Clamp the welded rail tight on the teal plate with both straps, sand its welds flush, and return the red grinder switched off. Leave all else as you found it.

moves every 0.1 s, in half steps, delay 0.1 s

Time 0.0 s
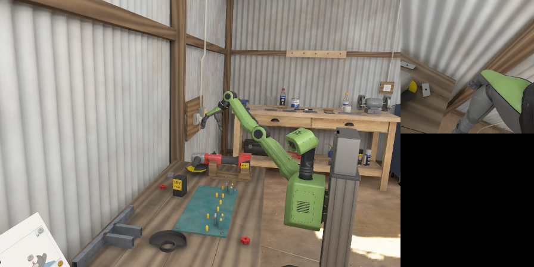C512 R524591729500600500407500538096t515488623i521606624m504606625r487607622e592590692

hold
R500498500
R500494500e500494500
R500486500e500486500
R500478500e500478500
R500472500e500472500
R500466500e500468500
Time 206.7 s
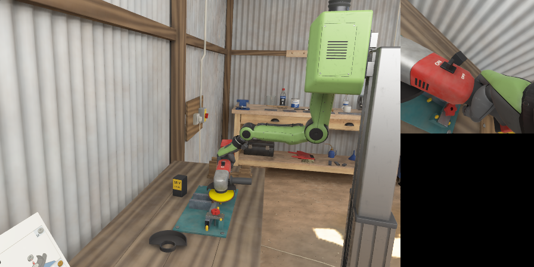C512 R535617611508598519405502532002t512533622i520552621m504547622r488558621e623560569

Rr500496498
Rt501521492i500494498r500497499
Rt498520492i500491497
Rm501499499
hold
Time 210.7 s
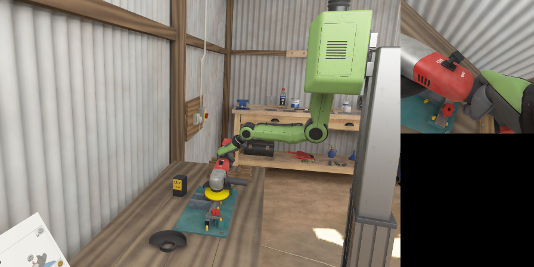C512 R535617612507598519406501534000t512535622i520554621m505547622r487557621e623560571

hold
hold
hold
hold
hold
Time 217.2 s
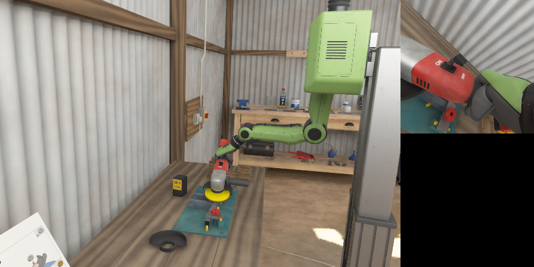C512 R533617610506598519405500531001t508534622i520553621m504547621r488560621e621560569

Rt500521493
hold
Rr500498500
Rt500522492
Rm501498500
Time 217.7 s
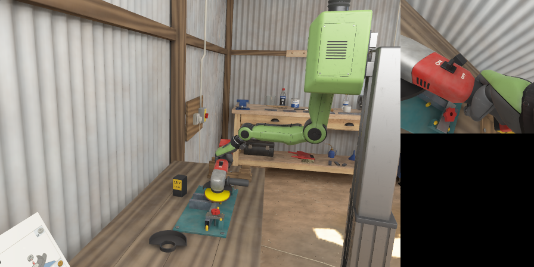C512 R533617610506598519405500531001t508535622i521553621m504548621r488560621e621560569

Rr501497499
hold
Rm500499499
hold
hold
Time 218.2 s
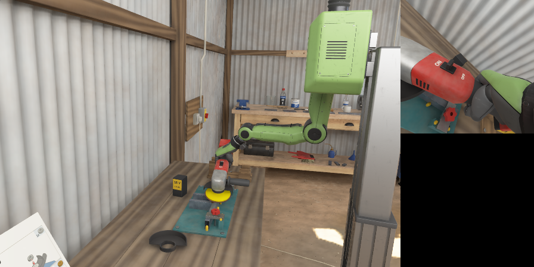C512 R533617610506598519405500531000t508535622i521553621m505547622r489560621e621560569

hold
Rt501521492m500499500r500498500
hold
hold
Ri499494497
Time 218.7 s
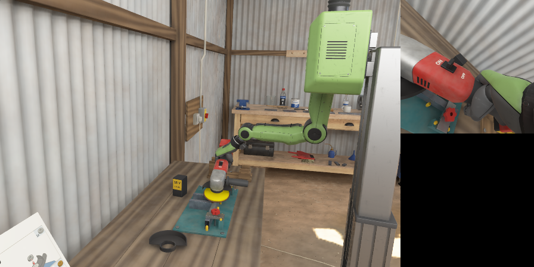C512 R533617610507598519405500531000t508535622i521553621m505548622r489560622e621560569

R500488497499500502500m500498499
R500488497i500495498
Rr500497499
hold
Rt501520493
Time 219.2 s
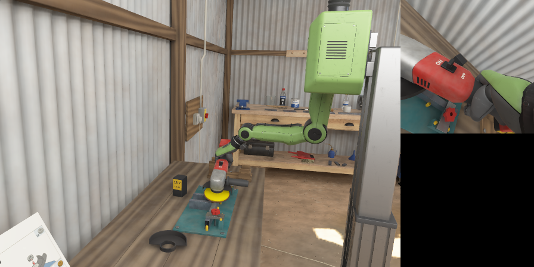C512 R533617610506598519405500530000t509535622i521553620m505548622r488559621e621560569

hold
Rr500499500
hold
hold
hold
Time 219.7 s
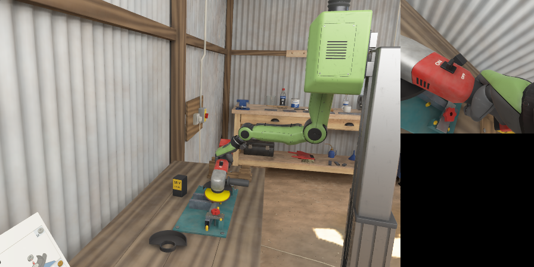C512 R533617610506598519405500530000t508535622i521552620m505548622r488560621e621560569

hold
hold
hold
hold
hold
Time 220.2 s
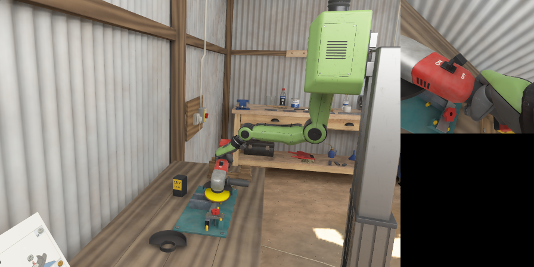C512 R533617610506598520405500530000t508535622i521552620m505548622r488560622e621560569

R497488495
R494488495
R492490494497500500500
R489490494
R491490493
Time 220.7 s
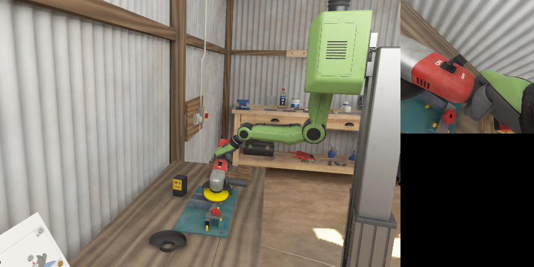C512 R531617610507598519405501530000t508535622i521552620m505548622r488560622e620560569

R491488495499500502500m500497498
R494488498
R494488501
R499488502
R503488502499504502500
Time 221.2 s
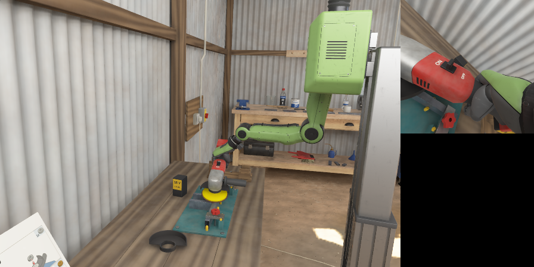C512 R530617610506598519404500530000t508535622i521552620m505547621r488560622e618560569

R506488502
hold
hold
R499490494
R496488492497500500500
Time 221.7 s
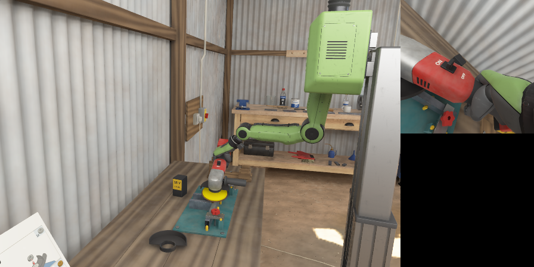C512 R530617611506598519405500531000t508535622i521552620m505547621r488560622e619560569

R495488491
R493488492499498502500t503521493r500497499
R497488495
hold
R501488498499502502500
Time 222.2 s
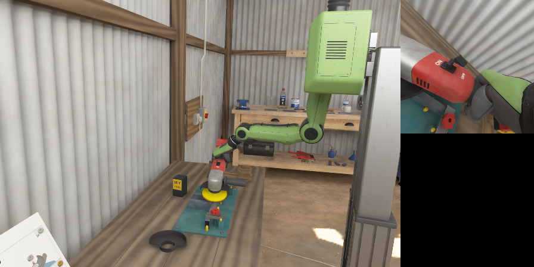C512 R529617610506598519404501529000t509535622i521553620m505547621r488560621e618560569

R504490501499504502500
R506490502
R506490499
R503488500t501521492i499494498r500499500
R500488497
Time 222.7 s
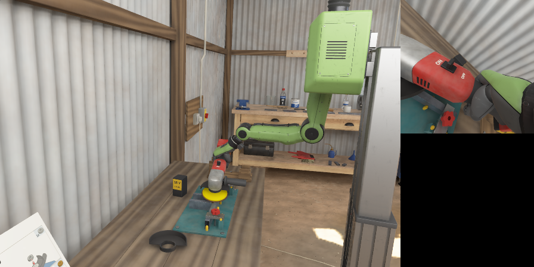C512 R531617611506598519405500530000t509535622i521553621m505547621r488560621e619560569

hold
R496488492
R495488491
R496488492499500502500
R498488493
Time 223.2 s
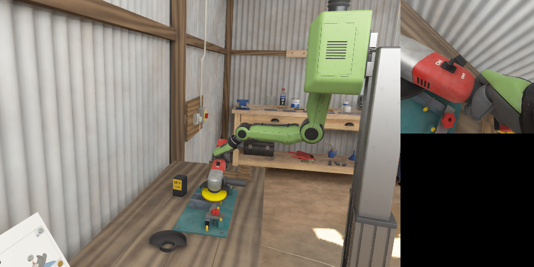C512 R530617610506598519405500530000t509535622i520553621m505547621r488561621e618560569

hold
R501488498
R502488501
R504490501497504500500
R504490501
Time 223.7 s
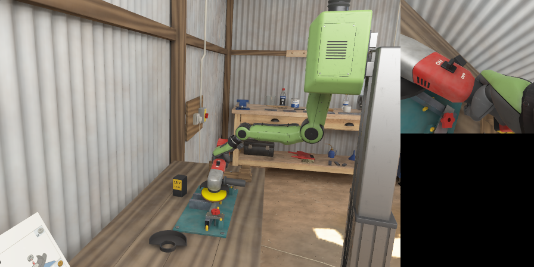C512 R530617611506598519405500530000t509535622i520553621m505547621r488561621e618560569

R503488500499502502500
hold
R501490493
R496488492499500502500
R496490489
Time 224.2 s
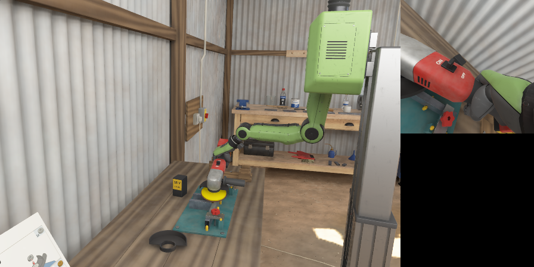C512 R530617611506598519405500531000t509535622i520553621m505547621r488560621e619560570

R493488489
R496488492500500500500
R498488496
hold
R503488500499504502500
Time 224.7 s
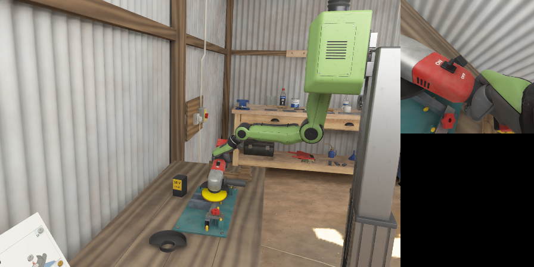C512 R530617610507598520404501529000t509535622i520553621m505547621r488561621e618560569

R506488502
R506490502
R503490500
hold
hold
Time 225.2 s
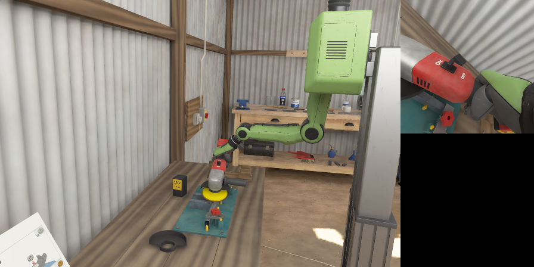C512 R531617611507598520405500530000t509535622i520553621m505547621r488560621e619560570

R501488496
R501488496499502502500
hold
hold
hold
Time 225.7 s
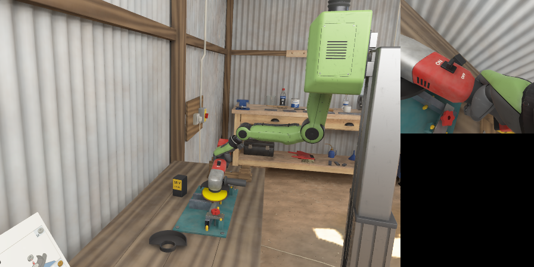C512 R531617611506598519405500531000t509535622i520553621m505547621r488560621e619560570

hold
hold
hold
hold
hold
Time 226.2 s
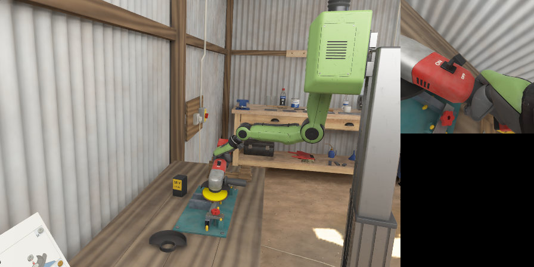C512 R531617611506598519405500531000t509535622i520553621m505547621r488561621e619560570

hold
hold
hold
hold
hold
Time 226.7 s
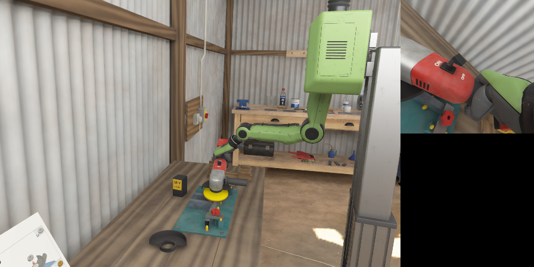C512 R531617611506598519405500531000t509535622i520553621m505547621r488561621e619560570

hold
Rt500520493
hold
hold
hold
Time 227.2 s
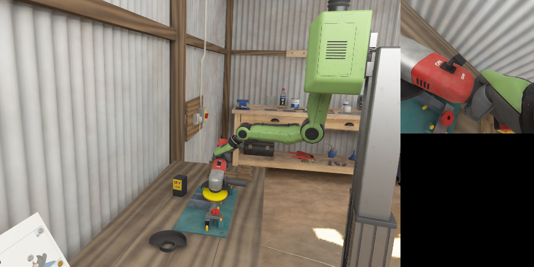C512 R531617611507598519405500531000t508535622i520553621m505547621r488560621e619560570

hold
hold
hold
hold
hold
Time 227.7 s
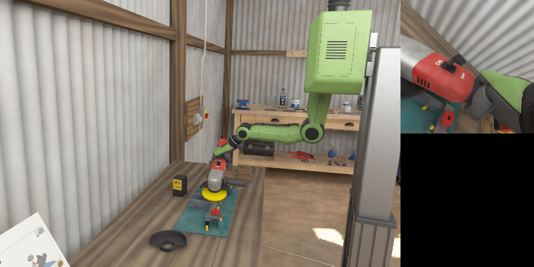C512 R531617611506598519405500531000t509535622i520553621m505547621r488560621e619560570

hold
hold
hold
hold
hold
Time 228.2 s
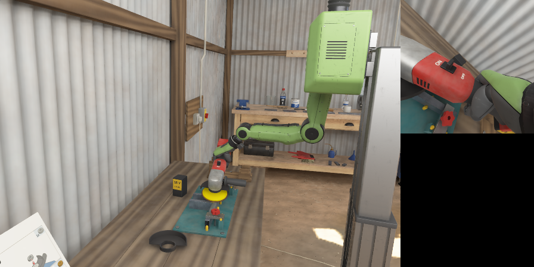C512 R531617611507598519405500531000t508535622i520553621m505547621r488561621e619560570

hold
hold
hold
hold
hold
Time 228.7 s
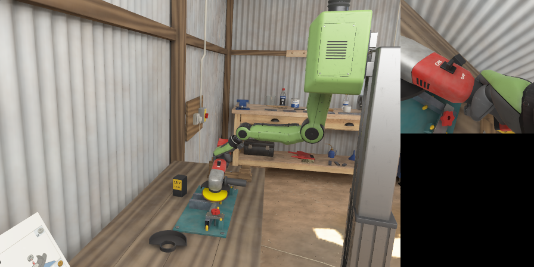C512 R531617611507598519405500531000t508535622i520553621m505547621r488561621e619560570

hold
hold
hold
hold
hold
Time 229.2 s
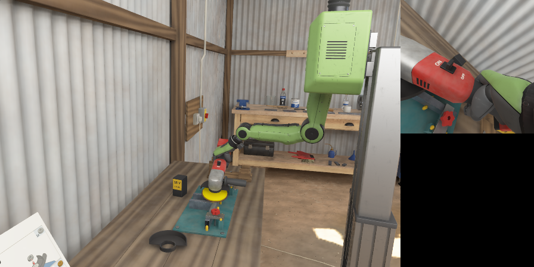C512 R531617611507598519405500531000t508535622i520553621m505547621r488560621e619560570

hold
hold
hold
hold
hold
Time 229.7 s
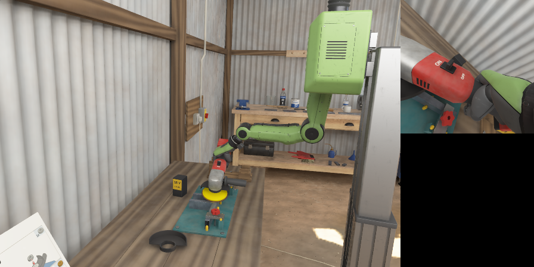C512 R531617611507598519405500531000t508535622i520553621m505547621r488560621e619560570

hold
hold
hold
hold
hold
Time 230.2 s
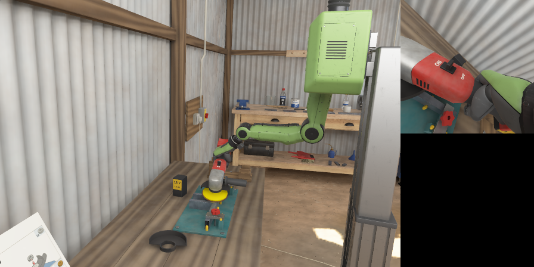C512 R531617611507598519405500531000t508535622i520553621m505547621r488561621e619560570

R491472483498498499500
R486458469498494499500
R487450459500492500500t509523491i500497499m500500501r500497499
R499452453498492499500
R501448453496492499500
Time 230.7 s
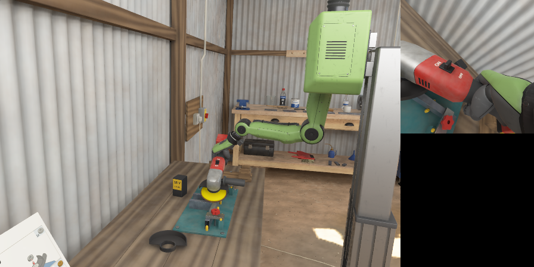C512 R529611607507598520403502526001t511536622i520556622m505548622r488559621e618560567

R501442460
R510452480494504501500
R521466499494510501500
R529480512496514502500
R532488518496516502500
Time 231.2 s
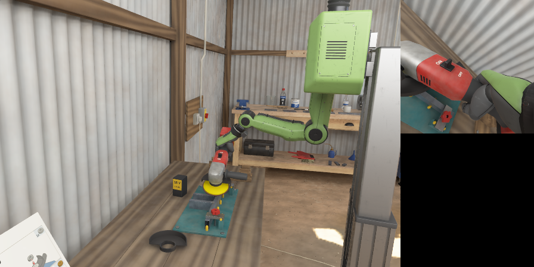C512 R534603606509598520404503527001t515538621i520558622m505548623r488558621e622560567

R535492517496518502500
R535492517496518502500
R530492516496516502500
R523494516495516503500
R504502508
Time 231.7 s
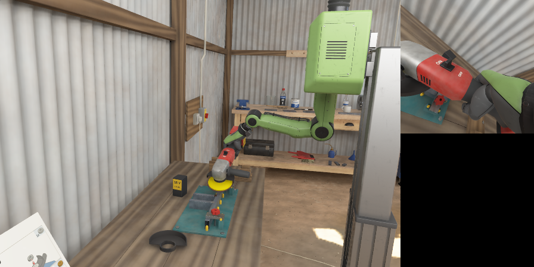C512 R544603615512598518409503542001t515537621i520558622m505548623r488558621e631558575

R488512499
R482514494
R486512492498500503500
R491508495
R495506496496502505500
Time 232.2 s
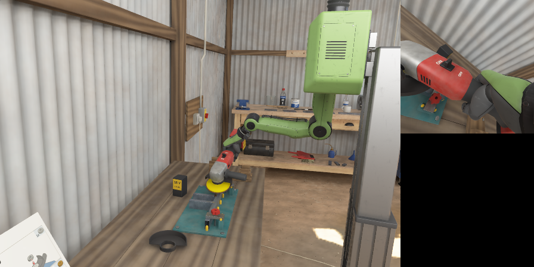C512 R543608620512598518411503545001t515537621i520558622m505548623r488558621e630558577

R496506499496504505500
R496506499496504505500
R494506498496504505500
R494504498496504505500
R498506499498504503500
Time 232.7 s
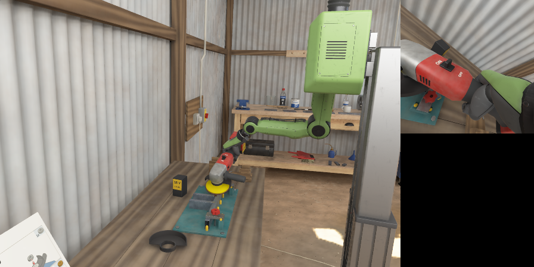C512 R544612625511598518412501548001t515538621i520558622m505548623r488558621e629557579

R502508501498504503500
R506510499
R506506502t504520492i500495499m500499499r500497499
R507500501
R504494495499500502500t500519493i500492498
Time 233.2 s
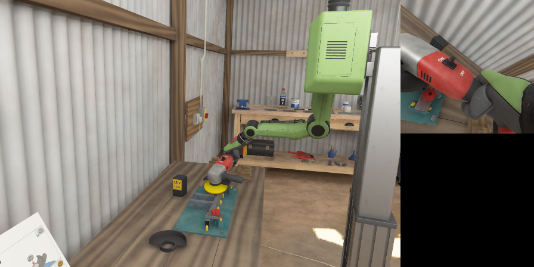C512 R545616627511598517413501550000t516538621i521558622m505549622r488558620e629557580

hold
hold
Rt509524491i500499500r500498500
Rt507524491i500497499
Rt502521492i499493498m500498499
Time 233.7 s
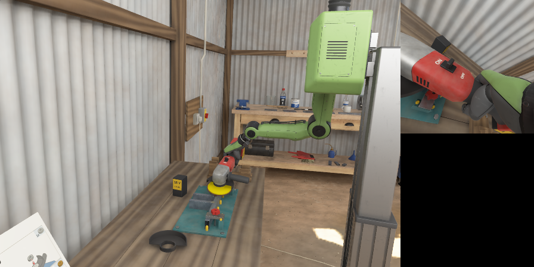C512 R544617625511598517413501549001t516537622i521557622m505549622r488560621e629557579

Rt499518493i499489496r500498499
Rt497518493r500498499
hold
Rt501521492i500494498r500499500
hold
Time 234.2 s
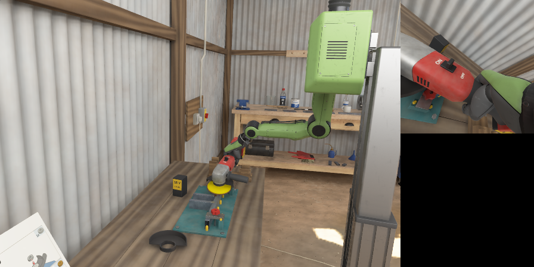C512 R545617626511598517413501550001t513536622i520555622m505548622r488559620e629557580

hold
hold
R500488497
Rt500520492r500497499
hold
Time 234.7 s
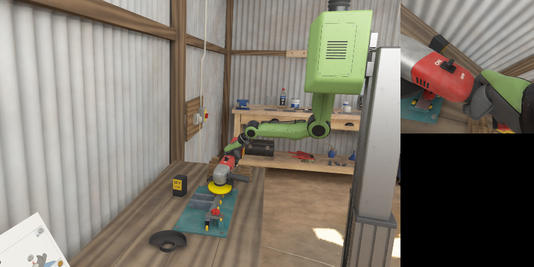C512 R545617627511598517413501549001t512536622i521555622m505549622r488561621e629557580

hold
hold
hold
hold
Rt499520493r500499500
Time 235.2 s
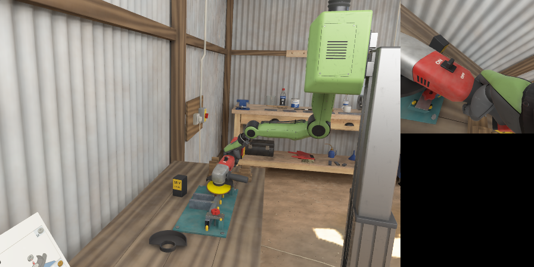C512 R545617627510598517413500550001t513536622i521555622m505548622r488559620e629557580

hold
hold
hold
hold
hold
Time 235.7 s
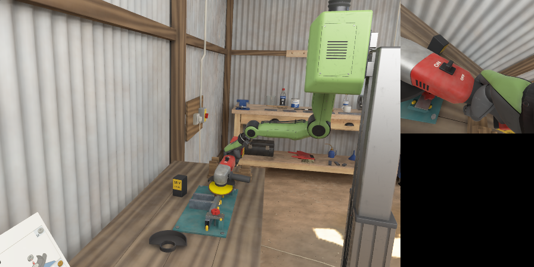C512 R545617627511598517413501550002t509535622i521554621m505549622r488561621e629557580

Rt504521492
hold
hold
Rt500519493i500493498r500497499
hold
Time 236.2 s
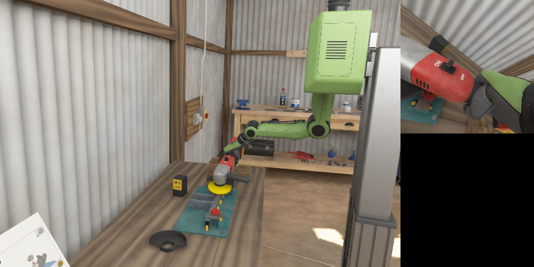C512 R545617626511598517413501550001t511536622i521555622m505549622r488561621e629557580

hold
hold
Rr501498500
hold
hold
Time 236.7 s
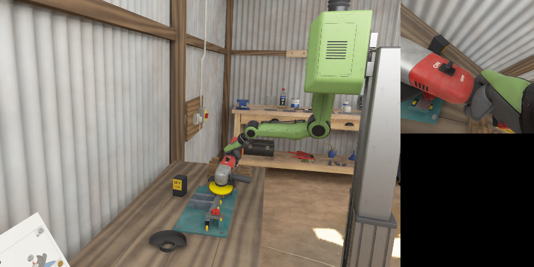C512 R545617626511598518413501549001t510535622i521554622m505549622r488561621e629557580

hold
hold
hold
hold
Rt504522492i499495498
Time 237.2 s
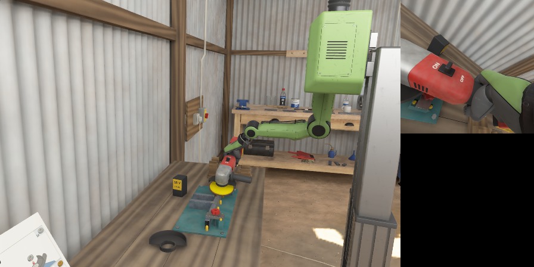C512 R545617626511598518413501549002t508534622i521553621m505549622r489562621e629557580

hold
hold
hold
hold
Rt501519493i500492497
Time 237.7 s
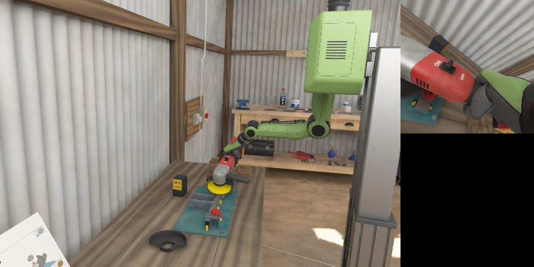C512 R545617626511598517413501550001t510536622i521555622m505549622r489561621e629557580

hold
hold
hold
Rt504521493i499496499
hold
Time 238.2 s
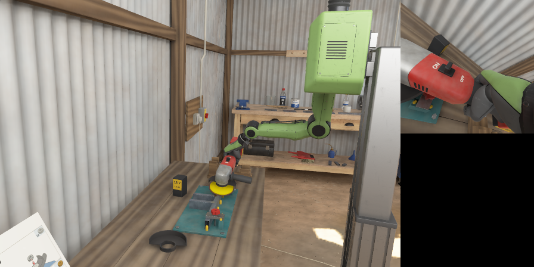C512 R545617626511598518413501549001t510535622i521553621m505549622r489561621e629557580

hold
Ri500491497
hold
hold
R495490493
